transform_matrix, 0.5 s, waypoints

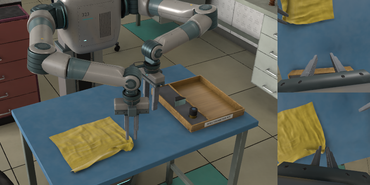R 702 -132 897, 1 0 -100, 43 90 0, 20. L 562 42 909, 1 0 -100, -100 -3 -1, 55. Base. Camera 1785 -760 1893, -72 44 -54, 51 86 2
right matrix: -0.905 0.426 0.006 0.702 0.426 0.905 0.002 -0.132 -0.004 0.004 -1.000 0.897; gripper: 0.020
left matrix: 0.028 -1.000 0.005 0.562 -1.000 -0.028 0.001 0.042 -0.001 -0.005 -1.000 0.909; gripper: 0.055
base: 0.000 0.000 0.000

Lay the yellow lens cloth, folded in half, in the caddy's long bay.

right matrix: -0.674 0.739 -0.001 0.680 0.739 0.674 0.000 -0.217 0.000 -0.001 -1.000 0.911; gripper: 0.034
left matrix: 0.028 -1.000 0.006 0.562 -1.000 -0.028 0.002 0.042 -0.002 -0.006 -1.000 0.909
